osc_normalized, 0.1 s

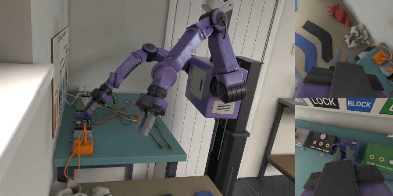R 677 4 877, 60 34 -73, 49 -87 0, 16. L 466 445 994, 34 42 -84, 77 -64 -1, 20. Base. Camera 589 1173 1349, -17 -94 -31, -98 14 11

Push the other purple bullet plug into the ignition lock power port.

[-0.001, -0.003, 0.004, 0.000, 0.000, 0.000, 0.47, 0.000, 0.000, 0.000, 0.000, 0.000, 0.000, 0.57, 0.000, 0.000, 0.000]
